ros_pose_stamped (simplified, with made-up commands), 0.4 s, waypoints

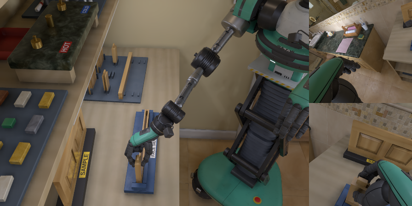R 712 -158 992, 31 21 -93, 69 -73 6, 15, tips 16 35 124, 23 65 124, 3 64 124, -10 40 66, -22 39 60. L 479 184 1291, 0 0 -100, -100 0 0, 96, tips 15 12 123, 21 -106 124, 4 -106 125, -13 -107 122, -28 -104 102. Base. Camera 1088 294 1836, -51 -51 -69, -70 71 0
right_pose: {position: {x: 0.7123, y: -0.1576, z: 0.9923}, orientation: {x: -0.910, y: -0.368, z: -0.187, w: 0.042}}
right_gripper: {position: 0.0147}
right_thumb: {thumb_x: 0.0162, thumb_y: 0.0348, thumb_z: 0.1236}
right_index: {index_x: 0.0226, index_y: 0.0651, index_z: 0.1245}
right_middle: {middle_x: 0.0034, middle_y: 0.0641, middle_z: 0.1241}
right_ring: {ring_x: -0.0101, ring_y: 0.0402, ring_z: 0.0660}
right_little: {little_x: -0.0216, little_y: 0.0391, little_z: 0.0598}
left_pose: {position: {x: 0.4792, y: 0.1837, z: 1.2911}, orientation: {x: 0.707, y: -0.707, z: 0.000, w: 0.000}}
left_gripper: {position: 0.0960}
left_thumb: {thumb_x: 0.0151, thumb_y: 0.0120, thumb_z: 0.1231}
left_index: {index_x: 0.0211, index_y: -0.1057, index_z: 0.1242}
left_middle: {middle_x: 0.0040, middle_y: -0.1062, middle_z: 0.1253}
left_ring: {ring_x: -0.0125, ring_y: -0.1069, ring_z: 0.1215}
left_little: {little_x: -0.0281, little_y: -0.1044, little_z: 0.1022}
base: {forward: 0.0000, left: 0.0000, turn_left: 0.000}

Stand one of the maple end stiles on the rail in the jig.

right_pose: {position: {x: 0.7118, y: -0.1583, z: 0.9890}, orientation: {x: -0.911, y: -0.367, z: -0.184, w: 0.042}}
right_gripper: {position: 0.0191}
right_thumb: {thumb_x: 0.0164, thumb_y: 0.0323, thumb_z: 0.1241}
right_index: {index_x: 0.0228, index_y: 0.0674, index_z: 0.1244}
right_middle: {middle_x: 0.0033, middle_y: 0.0668, middle_z: 0.1244}
right_ring: {ring_x: -0.0101, ring_y: 0.0402, ring_z: 0.0661}
right_little: {little_x: -0.0214, little_y: 0.0391, little_z: 0.0598}
left_pose: {position: {x: 0.4803, y: 0.1836, z: 1.2908}, orientation: {x: 0.707, y: -0.707, z: 0.000, w: 0.000}}
base: {forward: 0.0000, left: 0.0001, turn_left: 0.000}
